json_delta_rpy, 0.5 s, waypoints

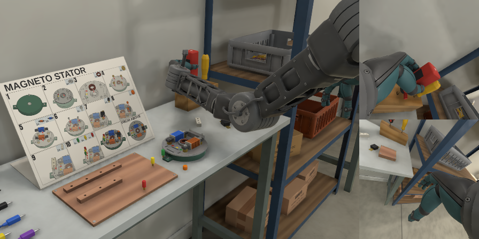R 384 -30 109, 0 0 -100, 100 0 0, 86, tips 15 -4 125, 24 97 125, 6 98 125, -10 40 66. L 777 338 173, 54 -83 -12, -83 -55 5, 37, tips 11 -22 123, 21 -73 126, 4 -75 127, -12 -76 122. Base. Camera -473 733 529, 88 -25 -41, -27 -96 1

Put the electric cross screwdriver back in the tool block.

{"right": {"position": {"x": 0.1, "y": 0.1, "z": 0.1}, "thumb": {"thumb_x": 0.0, "thumb_y": 0.0, "thumb_z": -0.1}, "index": {"index_x": 0.5, "index_y": 0.2, "index_z": 0.0}, "middle": {"middle_x": 0.0, "middle_y": 0.2, "middle_z": 0.0}, "ring": {"ring_x": 0.0, "ring_y": 0.0, "ring_z": 0.4}}, "left": {"position": {"x": -0.1, "y": -0.2, "z": -1.1}, "rotation": {"roll": 0.1, "pitch": 0.0, "yaw": 0.0}, "grip": 0.65, "thumb": {"thumb_x": 3.1, "thumb_y": 14.0, "thumb_z": 1.1}, "index": {"index_x": 0.1, "index_y": -11.1, "index_z": -1.0}, "middle": {"middle_x": 0.0, "middle_y": -10.0, "middle_z": -1.0}, "ring": {"ring_x": 0.0, "ring_y": -9.8, "ring_z": 0.1}}}
